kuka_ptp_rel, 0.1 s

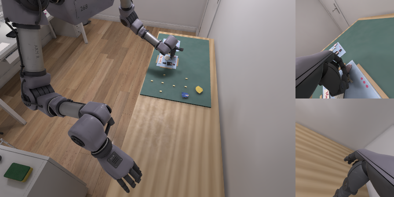R joints 1 26 110 22 -73 9, 486 -386 1040, 0 0 -100, 100 0 0, 96, tips 15 -12 123, 26 105 124, 5 106 125, -16 106 122, -40 102 103. L joints -17 20 85 -16 -81 114, 248 516 842, 0 0 -100, 27 -96 0, 0, tips 15 -39 108, 21 -50 109, 5 -44 68, -12 -41 60, -27 -39 54. Torso joints 720. Base. Camera 627 -488 1654, -31 53 -79, 84 53 3

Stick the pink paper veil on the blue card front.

L: PTP_REL {A1 -0.42, A2 -0.72, A3 0.29, A4 -1.58, A5 2.33, A6 -2.52}
